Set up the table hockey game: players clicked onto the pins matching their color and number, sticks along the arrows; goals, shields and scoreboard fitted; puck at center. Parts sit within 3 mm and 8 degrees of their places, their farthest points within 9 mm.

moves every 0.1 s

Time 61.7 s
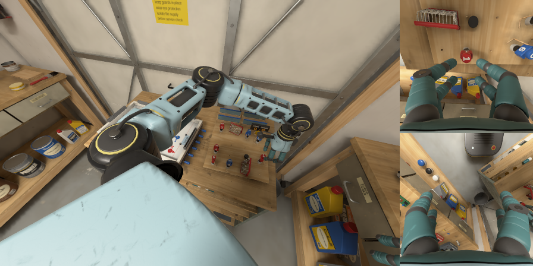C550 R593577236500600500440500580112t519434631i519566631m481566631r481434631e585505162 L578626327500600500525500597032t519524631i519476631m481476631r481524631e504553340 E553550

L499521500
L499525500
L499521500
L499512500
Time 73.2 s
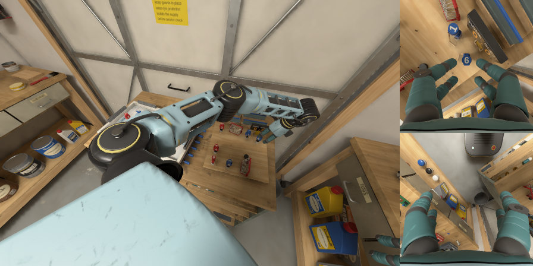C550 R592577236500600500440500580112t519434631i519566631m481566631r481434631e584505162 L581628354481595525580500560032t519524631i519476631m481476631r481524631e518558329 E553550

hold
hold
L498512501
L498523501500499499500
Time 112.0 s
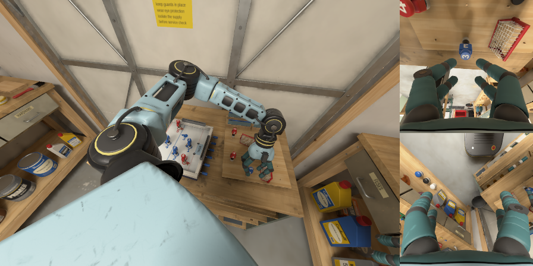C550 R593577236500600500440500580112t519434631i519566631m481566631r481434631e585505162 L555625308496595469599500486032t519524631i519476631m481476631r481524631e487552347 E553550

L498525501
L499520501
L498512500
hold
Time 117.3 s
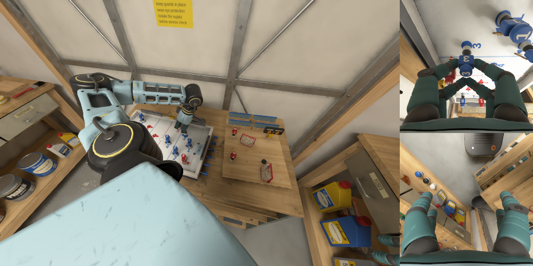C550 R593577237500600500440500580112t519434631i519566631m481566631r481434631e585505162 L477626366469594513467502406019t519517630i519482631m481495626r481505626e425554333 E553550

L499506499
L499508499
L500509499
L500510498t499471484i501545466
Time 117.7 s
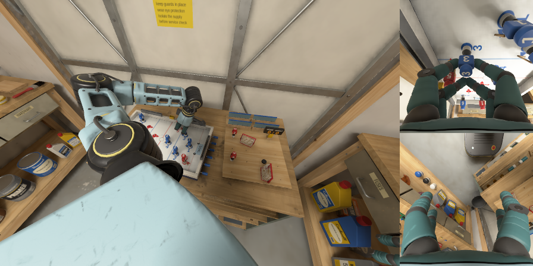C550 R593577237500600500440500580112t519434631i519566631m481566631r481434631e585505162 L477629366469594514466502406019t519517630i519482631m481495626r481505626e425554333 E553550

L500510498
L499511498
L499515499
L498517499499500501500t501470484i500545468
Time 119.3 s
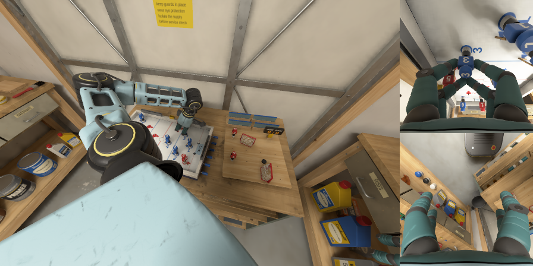C550 R593577237500600500440500580112t519434631i519566631m481566631r481434631e585505162 L477630366469594513466502406021t518518629i519480631m481494627r481506627e426554334 E553550

L500487499500499500500t500503500i500496500m500496500r500503500
L504477498501496499500
L518470498503486496500i500499500m500495501r500505501
L533471497506476493500m500492502r500508502
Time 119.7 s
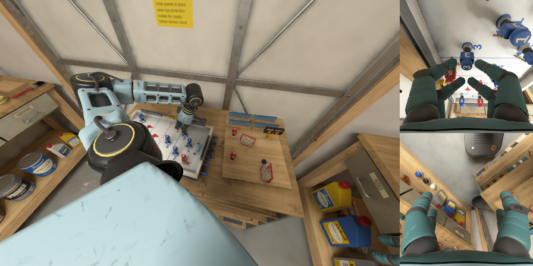C550 R593577237500600500440500580112t519434631i519566631m481566631r481434631e585505162 L479624366470595513471504404029t518521629i519476631m481490627r481510627e426554333 E553550

L546478497507466490500t500501501m500489502r500511502
L551487497507461489500t501502502i500499501m500490503r500510503
L554495496507459488500i500499500m500492502r500508502
L554499496506459488500t501502501m500495502e538492521
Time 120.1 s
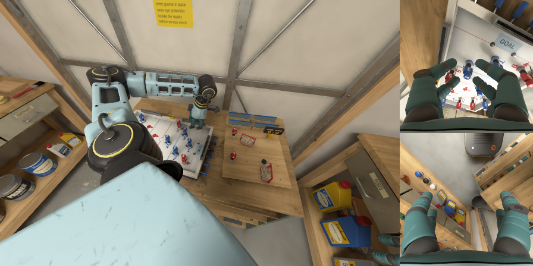C550 R593577237500600500440500580112t519434631i519566631m481566631r481434631e585505162 L496618365477597509514513402031t518523631i519476631m481479630r481521630e436552340 E553550

Re500497501 L554502496506458489500m500496501r500503501e539491518
L554503496505458489500t500501500e540491515
L554505496504457489500
L554506496503457489500r500501500
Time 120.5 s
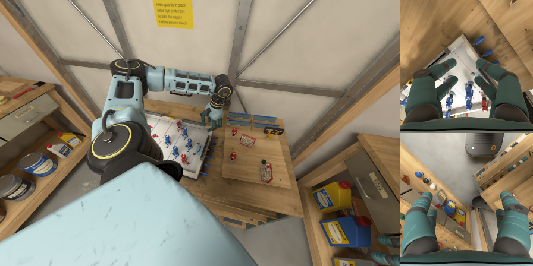C550 R593577236500600500440500580112t519434631i519566631m481566631r481434631e585504162 L515620364485599506561514422033t519524631i519476631m481476631r481524631e450550346 E553550

L554508496502457490500
L554509497501458490500
L554510496500458491500
L551511497500460491500
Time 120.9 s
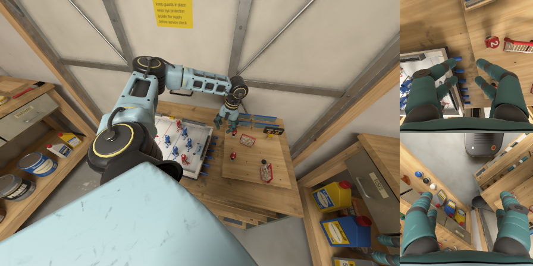C550 R593577236500600500440500580112t519434631i519566631m481566631r481434631e585504162 L533623364493600502592507462033t519524631i519475631m481476631r481524631e464550349 E553550

L542512497500467493500
L530511497500475495500
L517507498500486497500
L506504499500493498500
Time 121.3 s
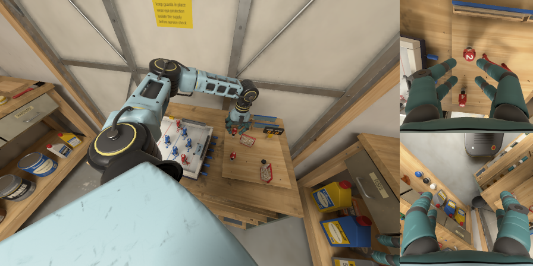C550 R593577236500600500440500580112t519434631i519566631m481566631r481434631e584504162 L546626363499600500600501494033t519524631i519475631m481476631r481524631e473552349 E553550

hold
L499500500
hold
hold
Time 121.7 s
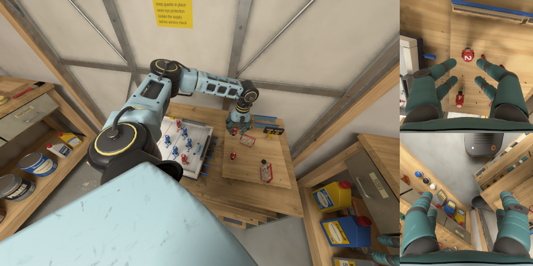C550 R593577236500600500440500580112t519434631i519566631m481566631r481434631e585504162 L546627363500600500600500496033t519524631i519475631m481476631r481524631e473552349 E553550

L501510501500501500500e506499500
L501520502e509503499
L501523502500501499500e508506499
Re502501501 L500520500
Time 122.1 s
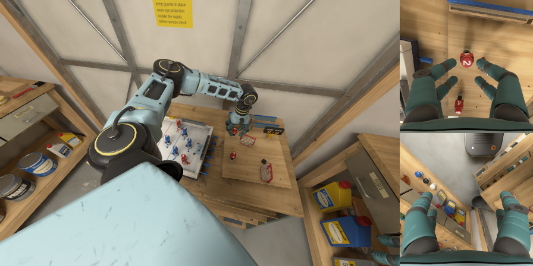C550 R593577236500600500440500580112t519434631i519566631m481566631r481434631e585504162 L547631364500600500600500495033t519524631i519475631m481476631r481524631e475552349 E553550

hold
L499505499
hold
hold
L500500499t500494500i500505500m500506500r500494500
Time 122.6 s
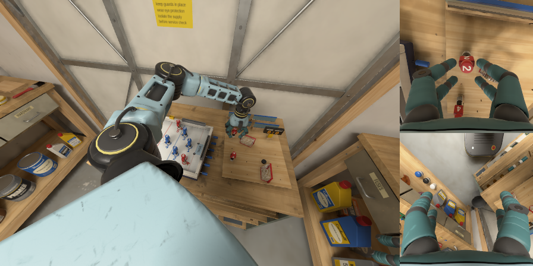C550 R593577236500600500440500580112t519434631i519566631m481566631r481434631e585505162 L547635364501600500600499494033t519524631i519475631m481476631r481524631e475554349 E553550

L500501499t500495500i500504500m500504500r500496500
Lt500491497i500514496m500514496r500486496
L499501499t500496500i500503500m500504500r500496500
L499501499t500501500i500499500m500504500r500496500
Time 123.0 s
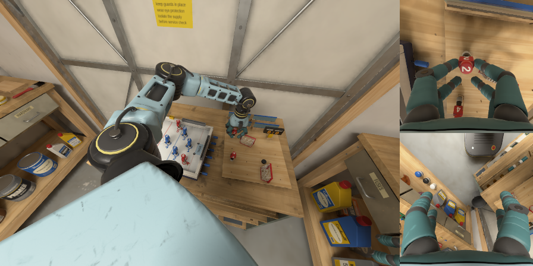C550 R593577236500600500440500580112t519434631i519566631m481566631r481434631e585505162 L547635364501600500600499494022t519519630i519481630m481485629r481515629e476554349 E553550

L499501499t500502501i500498501m500501502r500499502
Lm500503501r500498501
L499498499t500488496i500517494m500515494r500485494
L499490499t500475489i500535482m500531481r500469481
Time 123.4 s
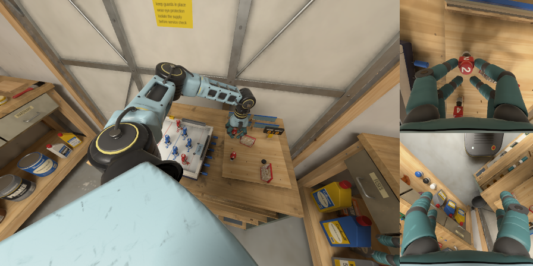C550 R593577236500600500440500580112t519434631i519566631m481566631r481434631e585505162 L547636364501600500600499494023t519519631i519480631m481488631r481513630e476554349 E553550

L499482499t500467482i500545469m500540468r500460469
L494474500500499500500t500470483m500532474r500468474
L486470501500496500500
L467468504500490501500i500545469
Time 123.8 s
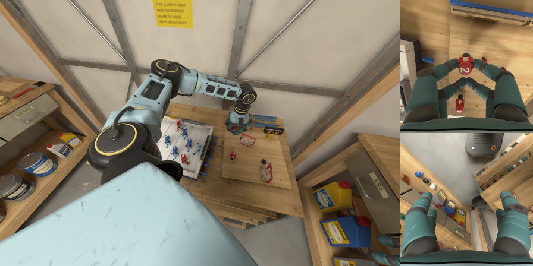C550 R593577236500600500440500580112t519434631i519566631m481566631r481434631e585505162 L545628364501600500600499496019t519516629i519481630m481495627r481505627e472552349 E553550

L450468507500484501500
L435472509500479500500
L427477510500476500500
L423481511499475501500
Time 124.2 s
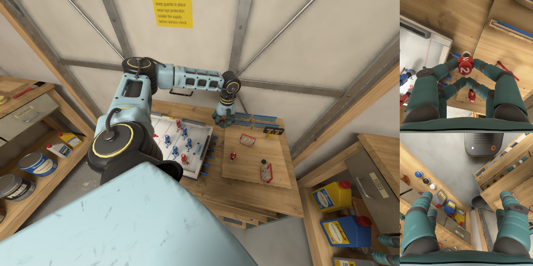C550 R593577236500600500440500580112t519434631i519566631m481566631r481434631e585505162 L526619367501600501598499517019t519516629i519481630m481495627r481505627e452550347 E553550

L422484511499474501500
L422487511499474501500
L422488510500474501500
L421489510500474501500e450513462
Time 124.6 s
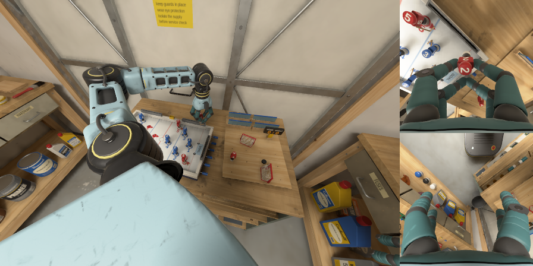C550 R593577236500600500440500580112t519434631i519566631m481566631r481434631e585505162 L500614371501600500589499546019t519516629i519481630m481495627r481505627e431552337 E553550

L421489510500474501500
L421491510499474501500
L421492510499474501500
L420494511500474501500
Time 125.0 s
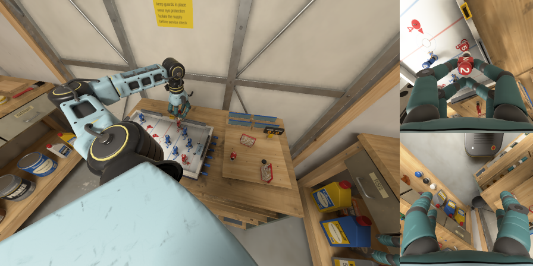C550 R593577237500600500440500580112t519434631i519566631m481566631r481434631e586505162 L474610375501600500571499571019t519516629i519481630m481495627r481505627e416557323 E553550

L420497511500474501500e477507465
L420502511500474502500e482507469
L422509510500474501500e486507473
L430523509500477501500e490505479
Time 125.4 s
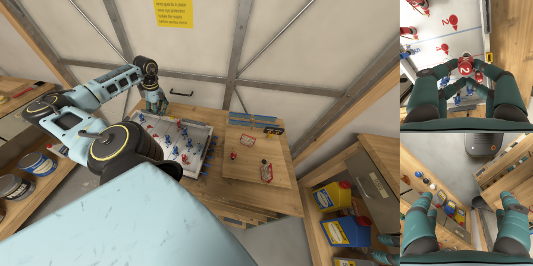C550 R593577237500600500440500580112t519434631i519566631m481566631r481434631e586505162 L447611379501600500546499589019t519516629i519481630m481495627r481505627e409559312 E553550

L441535507500481501500e494507485
L461538504500488502500
L479535502500493501500
L492522500
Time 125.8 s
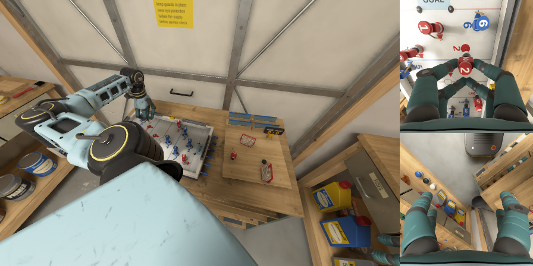C550 R593577237500600500440500580112t519434631i519566631m481566631r481434631e586505162 L432623381501600500530500595019t519516629i519481630m481495627r481505627e408561308 E553550

L497510499501499501500
hold
hold
Lt500471485i500545468
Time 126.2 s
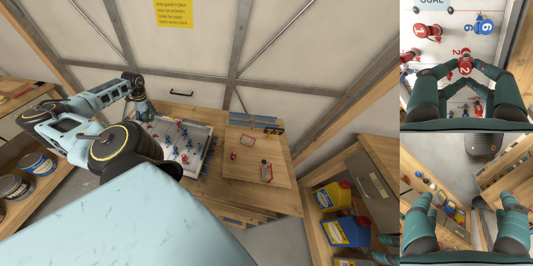C550 R593577237500600500440500580112t519434631i519566631m481566631r481434631e586505162 L431626381500600500529500596019t519516629i519481630m481495627r481505627e408561308 E553550

hold
L501502499499500500500
L501505499497501500500
L501507499496501500500
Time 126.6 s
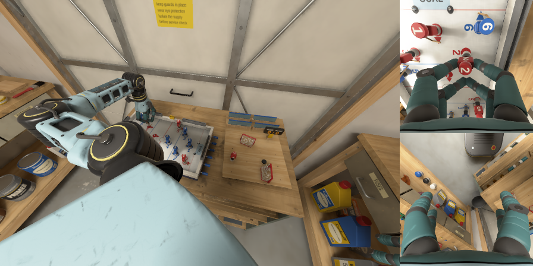C550 R593577237500600500440500580112t519434631i519566631m481566631r481434631e586505162 L431627381500600498530502595019t519516630i519481630m481495627r481505627e408561309 E553550

L500507498
L500507499
L500508498
L500509498
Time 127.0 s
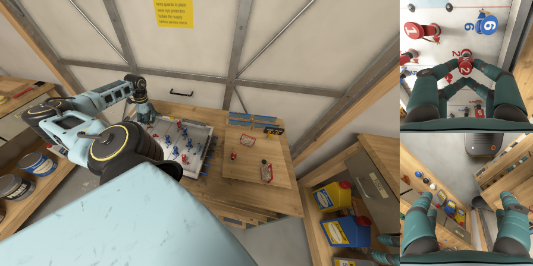C550 R593577237500600500440500580112t519434631i519566631m481566631r481434631e586505162 L431630381500600496530504595019t519516630i519481630m481495627r481505627e409561311 E553550

L500509498
L500510499
L500510499e501505500
L499514499
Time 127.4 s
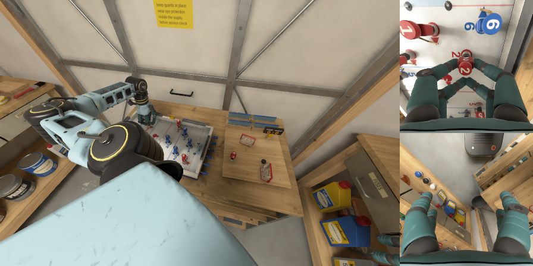C550 R593578237500600500440500580112t519434631i519566631m481566631r481434631e585505163 L431632381499600497530503595019t519516630i519482630m481495627r481505627e409561312 E553550

L499517499t499470483i500544469
L499518500
L499518500
L499514500
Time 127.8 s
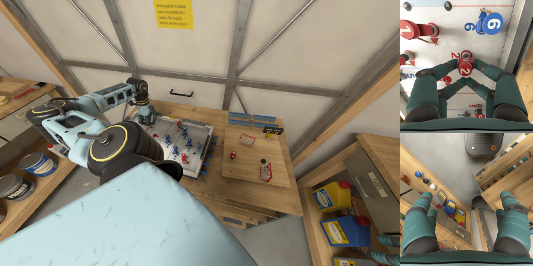C549 R593578237500600501440499580112t519434631i519566631m481566631r481434631e585505164 L431632382498600498530502595018t519516629i519482629m481495627r481505627e409562313 E553550

L499506500
L499503500
L499503499
L500503499
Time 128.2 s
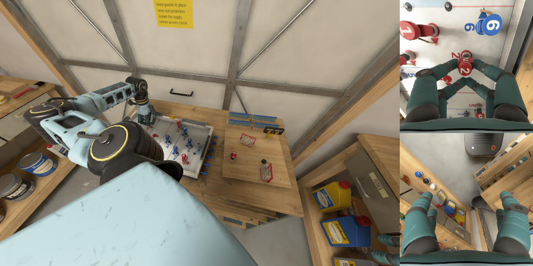C550 R593577237500600500440500580112t519434631i519566631m481566631r481434631e586505163 L431632381498600497530503595019t518516629i519481630m481495627r481505627e409561312 E553550

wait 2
L500503499t500484494i500525489m500518490r500483490
L500501499t500500499i500500499m500499500r500499500
L500500499t500502500i500498500m500498500r500502500
L500498499t500504500i500496500m500496500r500504500
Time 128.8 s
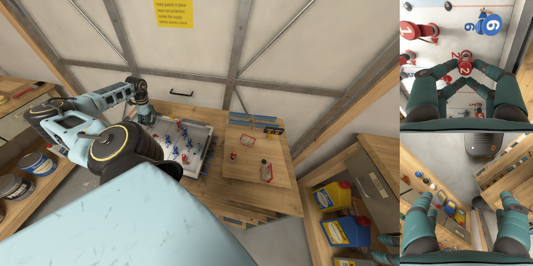C550 R593577237500600500440500580112t519434631i519566631m481566631r481434631e586505162 L431632381499600497530503595023t519518629i519479630m481493628r481506627e409561311 E553550

L502489498
L507479496
L523471488t500499500e497499494
L541470480501499500500t500500501m500491502r500509502e498499496
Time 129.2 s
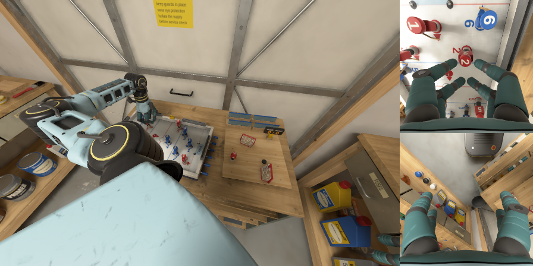C550 R593577237500600500440500580112t519434631i519566631m481566631r481434631e586505162 L433628380500600497530503595028t519521629i519477630m481491627r481509627e408560310 E553550

L558475473501498500500t500502502i500500501m500489503r500512503e500502499
L567482469500497500500t500503502m500488503r500512503e503500506
L571489466500497500500t500503501i500500501m500491502r500509502e506500512
L573493466500497499500e510496520
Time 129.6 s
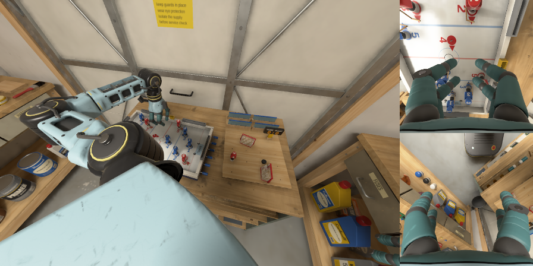C550 R593577237500600500440500580112t519434631i519566631m481566631r481434631e586505162 L455620371499600498527502596030t519523631i519477631m481480630r481521630e409561311 E553550

L574496465500497499500i500499500r500503501e514496526
L574497465500497499500r500502501e519496532
L574498465500497499500
L574499465500497499500
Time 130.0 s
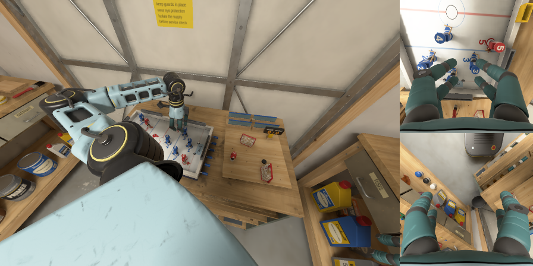C550 R593577237500600500440500580112t519434631i519566631m481566631r481434631e586505162 L480618360499600499524501597032t519524631i519476631m481477631r481524631e415559321 E553550

L574501465500497499500
L573502465500497499500
L573503465500497498500
L573503465500497498500
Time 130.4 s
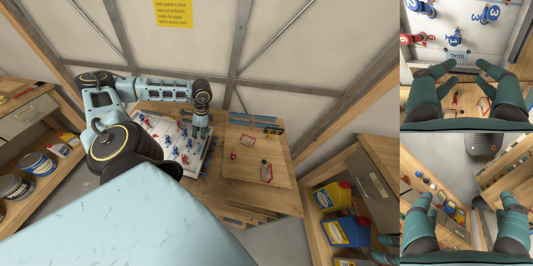C550 R593577237500600500440500580112t519434631i519566631m481566631r481434631e585505162 L505619349499600500520501598032t519524631i519476631m481477631r481524631e430553337 E553550

L574504465e574480535
L574506465500497499500e581482529
L572509466
L567512468500497499500
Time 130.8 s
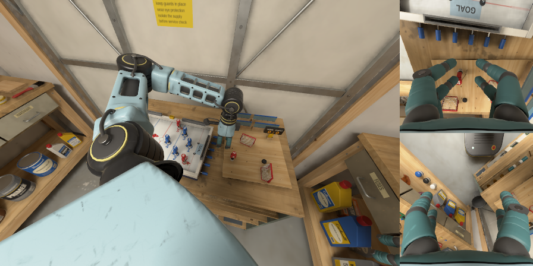C550 R593576236500600500440500580112t519434631i519566631m481566631r481434631e585505162 L529620338499600500517500598032t519524631i519476631m481477631r481524631e456547348 E553550

L553515474
L536516481500498498500
L519512489
hold
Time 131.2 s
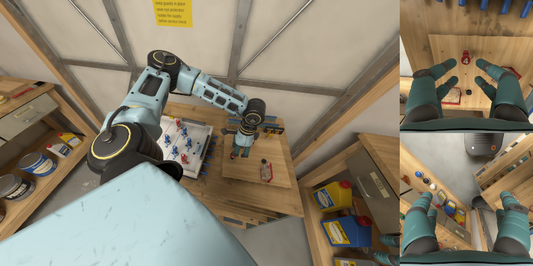C550 R593576236500600500440500580112t519434631i519566631m481566631r481434631e584505162 L544625331499600500515500599032t519524631i519476631m481477631r481524631e473546349 E553550

hold
hold
hold
hold
hold
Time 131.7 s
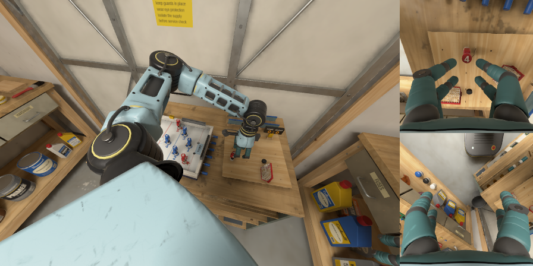C550 R593576236500600500440500580112t519434631i519566631m481566631r481434631e585505162 L545626330500600500515500599032t519524631i519476631m481477631r481524631e474547349 E553550

L499500500
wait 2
L499512500
L499523500501501500500
L499527500
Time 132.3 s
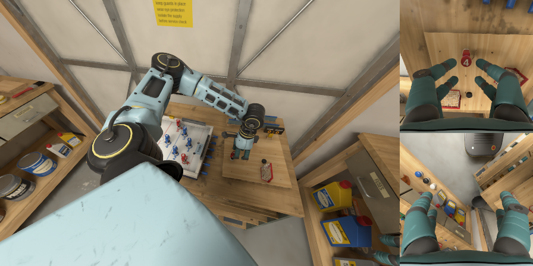C550 R593576236500600500440500580112t519434631i519566631m481566631r481434631e585505162 L545630331500600500516500599032t519524631i519476631m481477631r481524631e475548349 E553550

L499522500
L500513500500500500500
L499506499
hold
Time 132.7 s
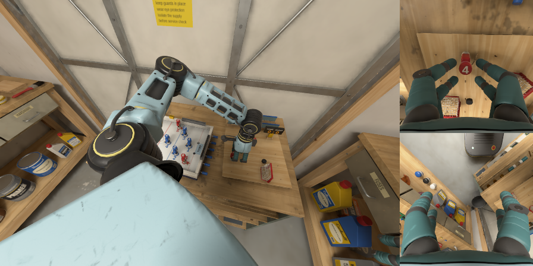C550 R593576236500600500440500580112t519434631i519566631m481566631r481434631e585505162 L545635331500600500516500599032t519524631i519476631m481477631r481524631e476550349 E553550

hold
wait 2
Lt500495500i500504500m500504500r500495500
hold
Li500504500r500495500
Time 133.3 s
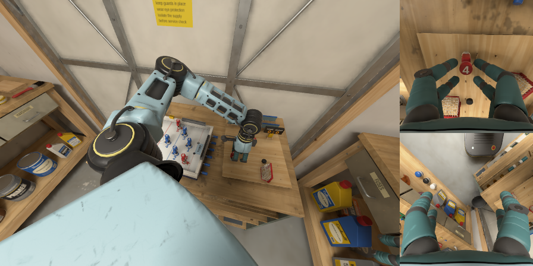C550 R593576236500600500440500580112t519434631i519566631m481566631r481434631e585505162 L545635331500600500516500599025t519520631i519479631m481480631r481521631e476550349 E553550

Lt500496500i500504500m500504500r500495500
Lt500496500i500504500m500504500r500495500
Lt500496500i500504500r500495500
Lt500496500i500504500m500504500r500495500
